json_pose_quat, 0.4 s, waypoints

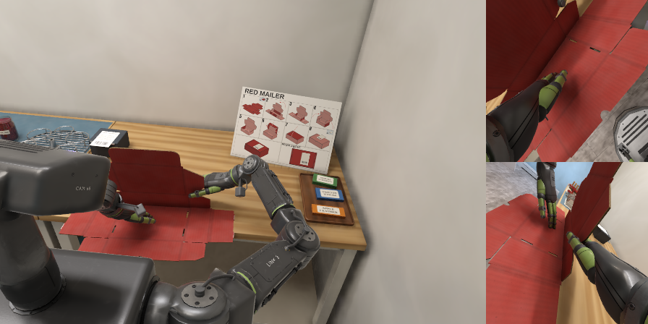R 564 -154 863, 3 21 -98, 14 97 21, 31, tips 56 104 74, 29 146 93, 4 153 102, -17 145 97, -39 121 88. L 404 58 836, -25 7 -97, -93 25 26, 31, tips 56 -104 74, 27 -143 97, 5 -155 99, -18 -145 98, -39 -120 89. Base. Camera -213 -273 1587, 82 1 -57, 7 -100 7
{"right": {"position": [0.564, -0.154, 0.863], "rotation": [0.006, 0.069, 0.992, 0.107], "gripper": 0.031, "thumb": [0.056, 0.104, 0.074], "index": [0.029, 0.146, 0.093], "middle": [0.004, 0.153, 0.102], "ring": [-0.017, 0.145, 0.097], "little": [-0.039, 0.121, 0.088]}, "left": {"position": [0.404, 0.058, 0.836], "rotation": [0.075, 0.605, -0.786, -0.105], "gripper": 0.031, "thumb": [0.056, -0.104, 0.074], "index": [0.027, -0.143, 0.097], "middle": [0.005, -0.155, 0.099], "ring": [-0.018, -0.145, 0.098], "little": [-0.039, -0.120, 0.089]}, "base": [0.000, 0.000, 0.000]}

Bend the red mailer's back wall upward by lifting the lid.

{"right": {"position": [0.568, -0.155, 0.863], "rotation": [0.007, 0.066, 0.992, 0.106], "gripper": 0.030, "thumb": [0.055, 0.105, 0.074], "index": [0.030, 0.144, 0.096], "middle": [0.004, 0.153, 0.103], "ring": [-0.018, 0.144, 0.097], "little": [-0.040, 0.122, 0.086]}, "left": {"position": [0.396, 0.060, 0.825], "rotation": [0.103, 0.593, -0.786, -0.140], "gripper": 0.016, "thumb": [0.055, -0.104, 0.074], "middle": [0.011, -0.131, 0.121], "ring": [-0.018, -0.144, 0.098], "little": [-0.040, -0.123, 0.085]}}
